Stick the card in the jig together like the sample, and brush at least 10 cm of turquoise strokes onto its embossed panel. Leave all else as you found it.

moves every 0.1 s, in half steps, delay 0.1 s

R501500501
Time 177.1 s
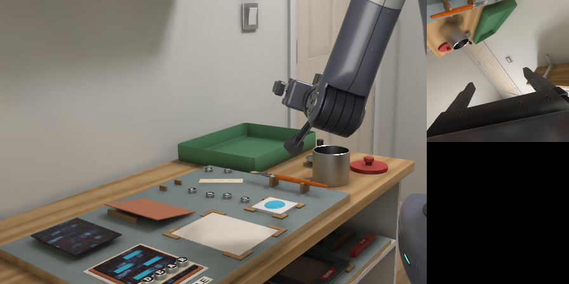C515 R544539492500506600406467502110e566454435

R500500500499500501500
R493504499496502507500
R482512499492506517500
R467520497488510527500
R452524493483512539500
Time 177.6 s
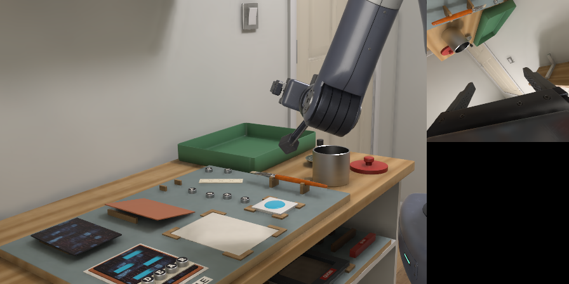C515 R542541492502511599409459506110e564455435

R434530488476514549500
R420534483473518559500
R403534475470522568500
R387532469465524574500
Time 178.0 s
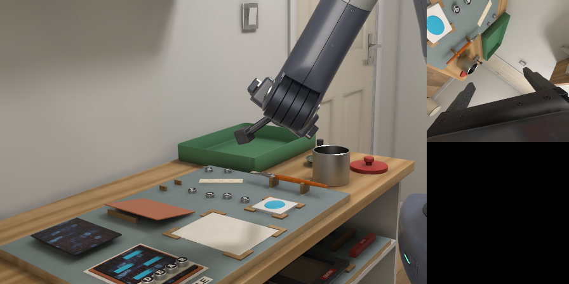C515 R523549488507533594440426530110e560456435

R371526463462524579500
R360514457459526582500
R347502451457526585500
R347488448456526582500
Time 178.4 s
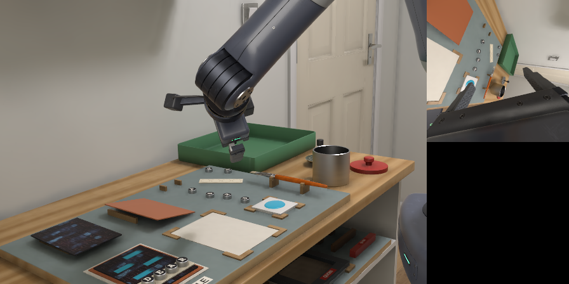C515 R497553480498557582490418557110e556459434

R346474445455526581500
R349460445453526577500
R361450447456522571500
R376444451459518562500
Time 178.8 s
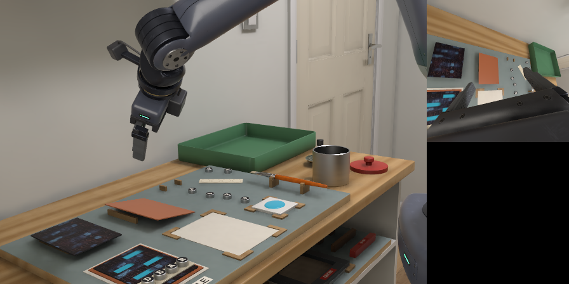C515 R464547468474573563545451575110e551462434

R396440459464516554500
R417444466471512544500
R440456474476508532500
R464470483484504520500
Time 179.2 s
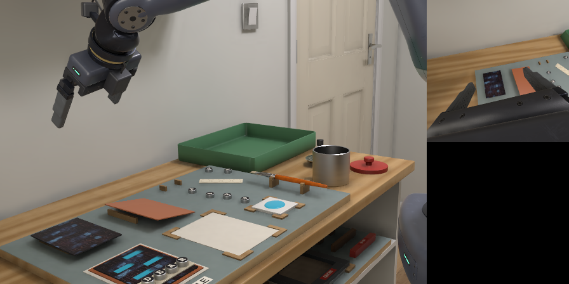C515 R442535460453574549564491576110e549463434

R484484494493502510500
hold
hold
hold
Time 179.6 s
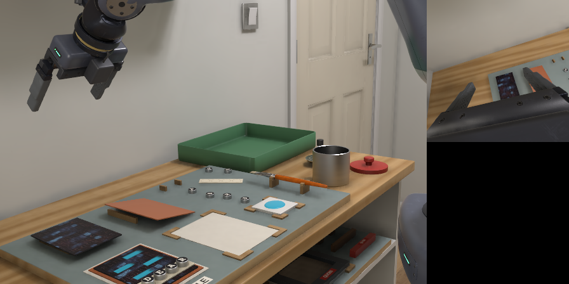C515 R439532458449573546566499575110e549464434

hold
hold
R503496503
R506496503499500501500
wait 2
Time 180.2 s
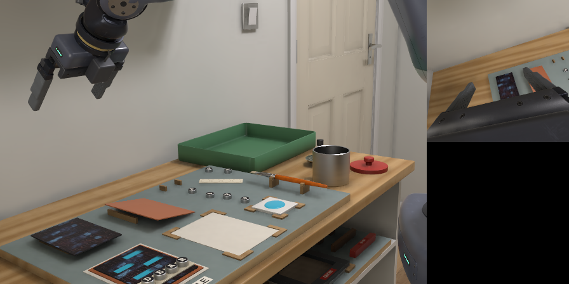C515 R439532458448573545566500575110e549463435

R501498501
hold
R501500501
R503508500e500510500
R503518500e500520500
R503528500e500530500
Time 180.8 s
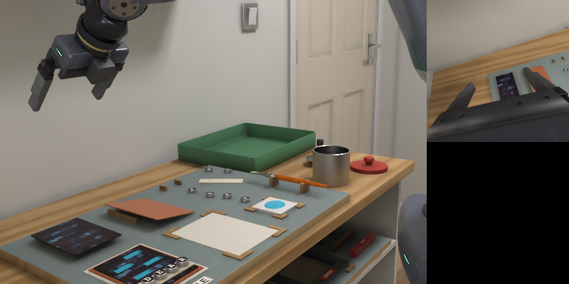C515 R439534458449573545566500575110e549465434

R503536503e500538500
R503546503e497544500
R501550501e497544500
R501546501e497542500
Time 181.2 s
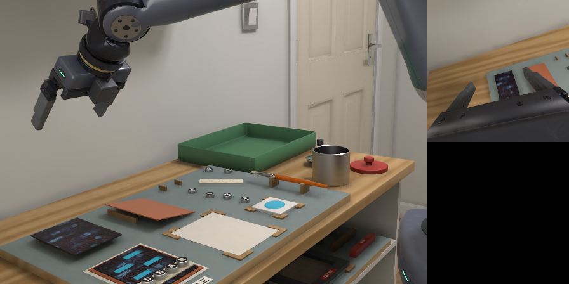C515 R439544458448573545566500575110e549474435

R503540500e500540500
R503538500e500540500
R503536500e500540500
R501538501e500540500
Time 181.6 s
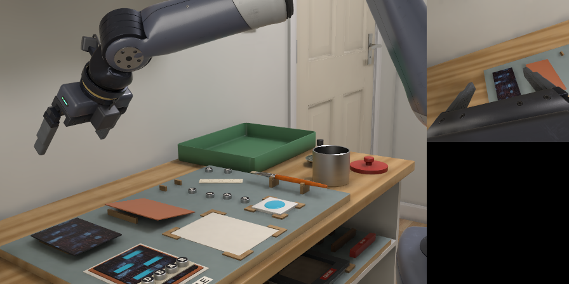C515 R439552458448573545566500575110e549483434

R501536501e500540500
R503538503e500540500
R503538503e500540500
R501540501e500542500
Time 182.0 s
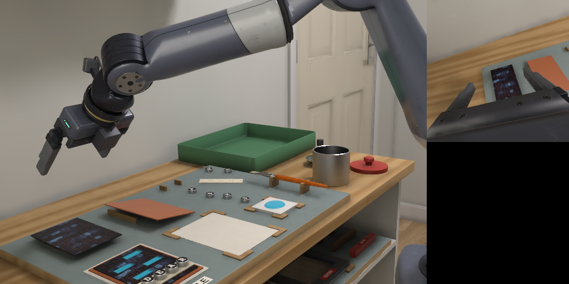C515 R439561458449573545566500575110e549492435

R503538500e500542500
R503540500e500542500
R501538501e500542500
R501538501e500542500
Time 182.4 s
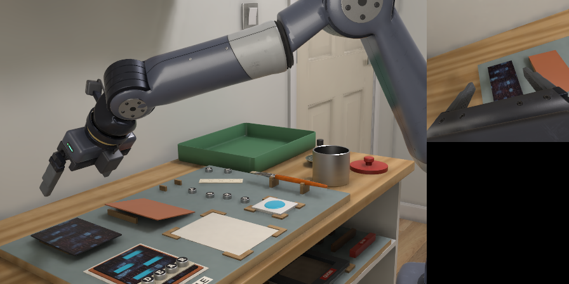C515 R439570458448573545566500575110e549501435

R501542501e500542500
R503540500e500542500
R503538500e500542500
R503534500e503540500
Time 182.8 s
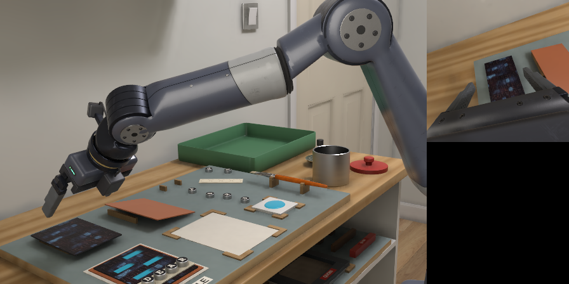C515 R439579458449573545566500575110e549510434

R501526501e503538500
R501514501e503524500
R501504501
hold
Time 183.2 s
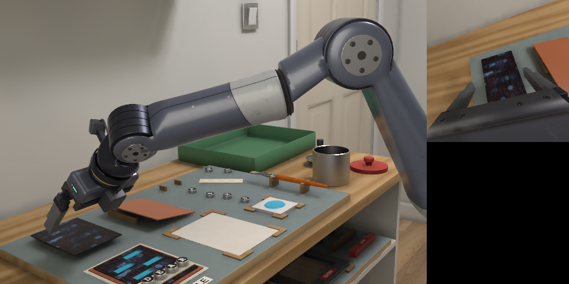C515 R439584458448573545566500575110e549515434

hold
hold
hold
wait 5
R498512509
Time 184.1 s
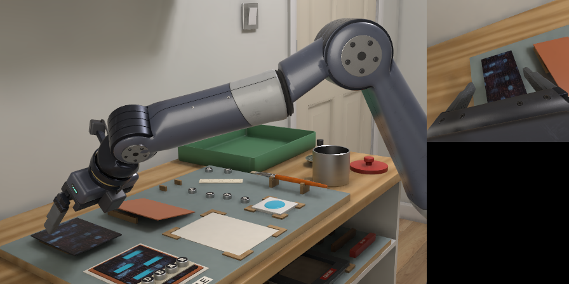C515 R439584458448573545566500575110e549515434

R494526516501500501500
R492534520
R491534519500500503500
R489526517
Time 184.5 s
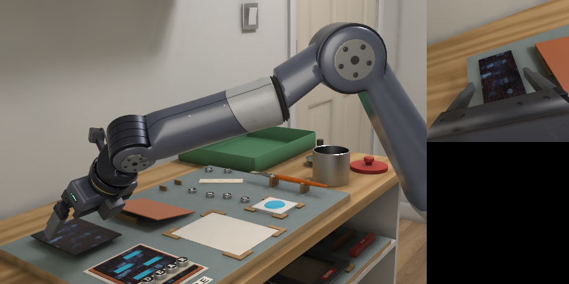C515 R437590461448572546566500575110e546518436

R491516513
R495506506
R499502501
hold
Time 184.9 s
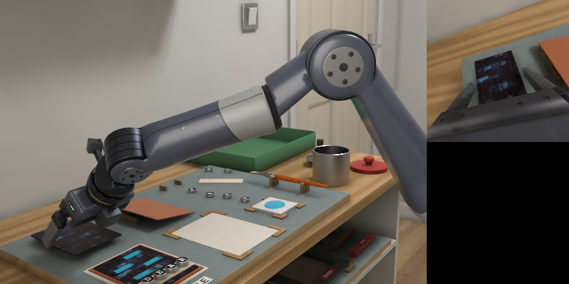C515 R435593463448572546566501575110e544519436

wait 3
R503496500
R503496500499500501500
hold
hold
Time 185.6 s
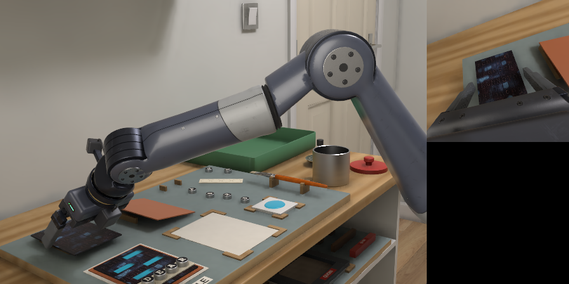C515 R435593463447572545566501575110e544519436

R501498501
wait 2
R497500506500500497500
R493500507498500496500
R495500506498500496500
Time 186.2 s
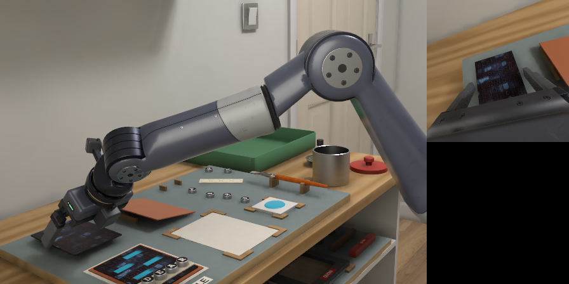C515 R434593464448573545566500575110e543520437

hold
hold
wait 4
R501496501
hold
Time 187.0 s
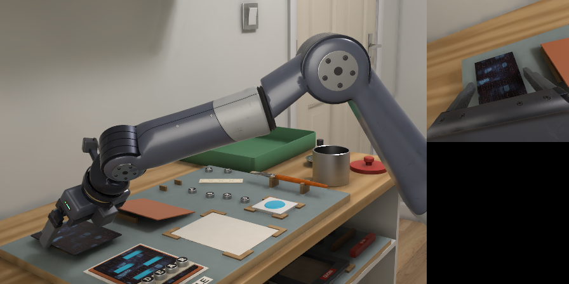C515 R434593464449573545566500575110e543520437

hold
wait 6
R501498501500502500486
hold
R501498499500500500500
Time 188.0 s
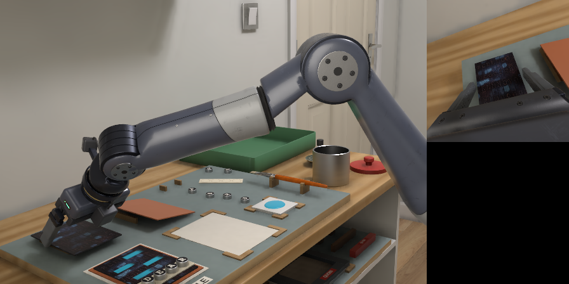C515 R434593465450573545567500575101e542520437

R503498500
R504486501
R504466504499500501495
R515450514
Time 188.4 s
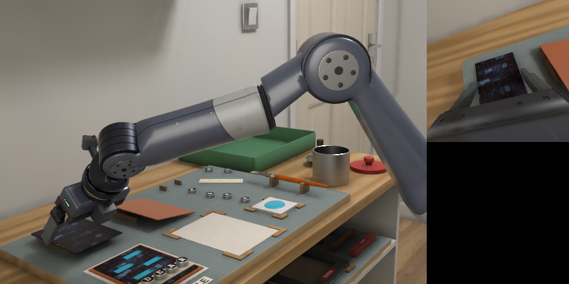C515 R434588465449573545566501575100e544519437

R532444533496498504500
R551450550493496507500
R562466563492496509500
R568484568492498509500
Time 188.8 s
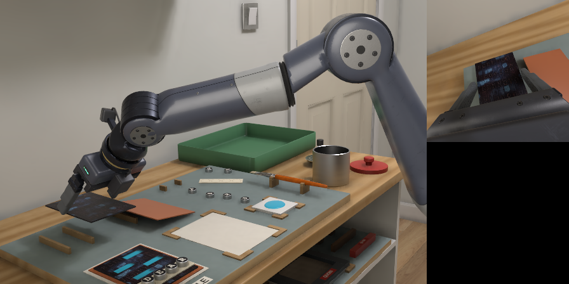C515 R444580474445573541565507576100e555511441

R571496568492498506500
R571504568492498506500
R568512568492496509500
R559514557493498507500
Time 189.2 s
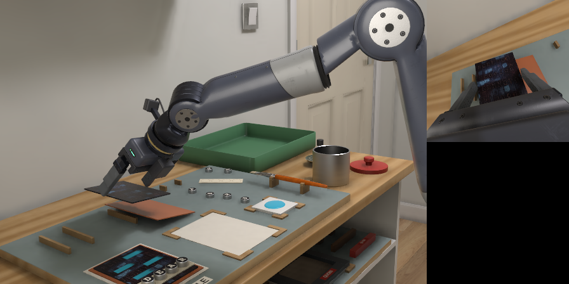C515 R460582490439571534562516577100e568506446

R546510545495498506500
R528506529
hold
hold
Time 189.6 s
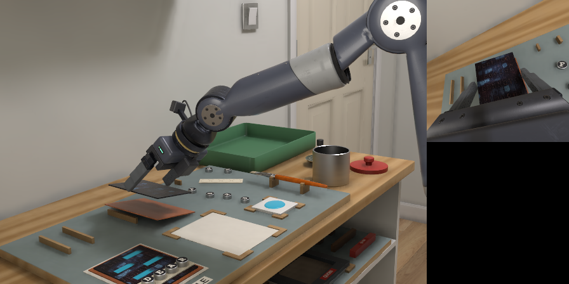C515 R465583495437571532561519577100e572504448

R501498499
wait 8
R500500500
hold
R501500499
hold
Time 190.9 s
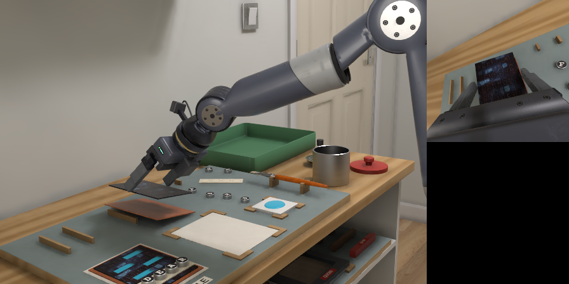C515 R465583495437571532561519577100e572504448

hold
R500520500497500500500
R499540499
R499542499497500500500
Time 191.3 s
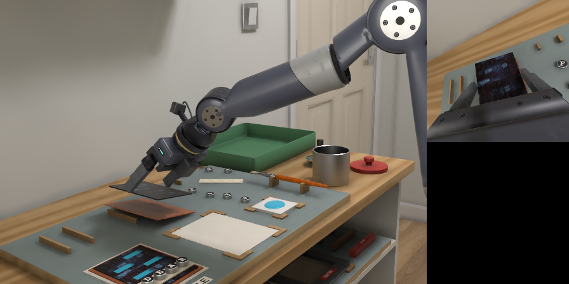C515 R465586495437571531561520577100e570505449

R498534496
R500522497
R499516499
hold
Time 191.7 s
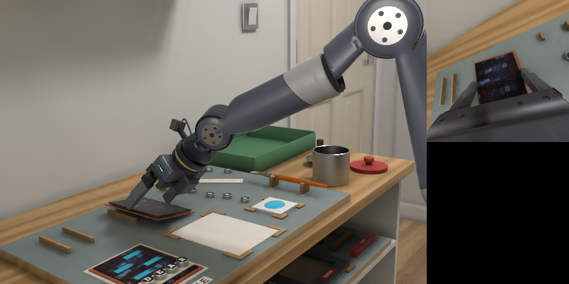C515 R464593494437572531561520577100e567506450

hold
R500500500
R503492500
R504474498
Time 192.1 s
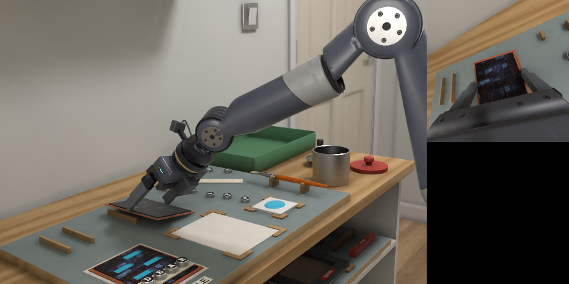C515 R464592494437572531561520577100e568506450

R510454495501500499500
R530448479504500496500
R552452461505502494500
R569466449508502494500
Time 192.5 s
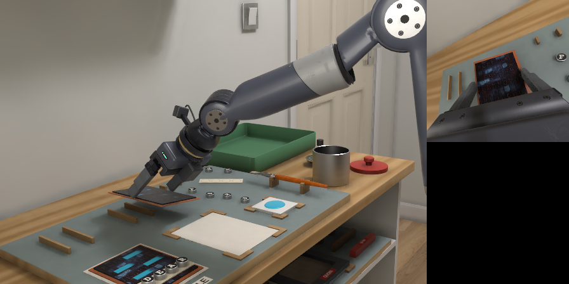C515 R470582489439572533562517577100e577502445

R577484443510502493500
R580498440510502493500
R578508442510502493500
R577516443508502491500
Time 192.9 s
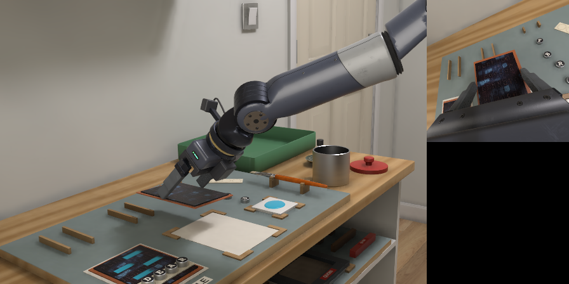C515 R487581477444573540564507577100e592499438

R574520446508502491500
R559518457507502493500
R541514470504502496500
R522508485
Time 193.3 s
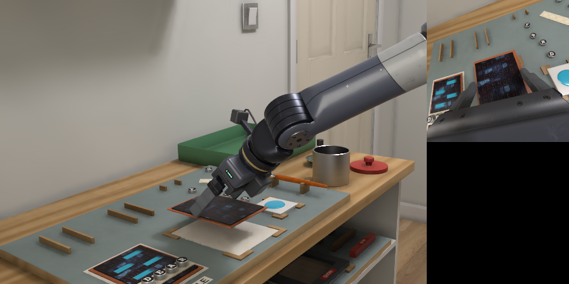C515 R500585467448573544565500576100e602499436

hold
hold
hold
hold
hold
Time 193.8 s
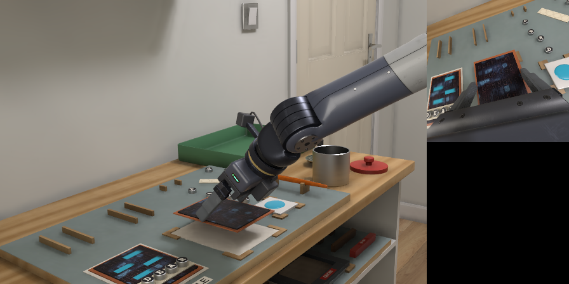C515 R501585467448573544565500576100e603499436

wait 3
R500520503
R502540504499498501500
R500542506
R502534504
